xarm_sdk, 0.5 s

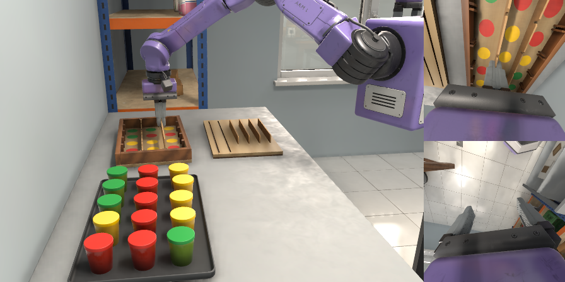R 382 -398 301, 0 0 -100, 0 100 0, 94. L 509 542 75, 5 -2 -100, 37 93 0, 2. Base. Camera -525 1014 425, 79 -50 -35, -53 -85 -1
right.set_servo_cartesian([382.5, -397.9, 301.1, -180.0, 0.0, -179.9])
right.set_gripper_position(850)
left.set_servo_cartesian([509.2, 541.7, 74.6, -180.0, 3.4, 158.0])
left.set_gripper_position(16)
base.move(0.0, 0.0, 0.0)

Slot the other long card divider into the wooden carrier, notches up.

right.set_servo_cartesian([382.7, -398.2, 300.9, -180.0, 0.0, -179.9])
left.set_servo_cartesian([506.1, 542.2, 60.8, -179.9, 4.2, 158.2])
left.set_gripper_position(0)
base.move(0.2, 0.0, 0.0)
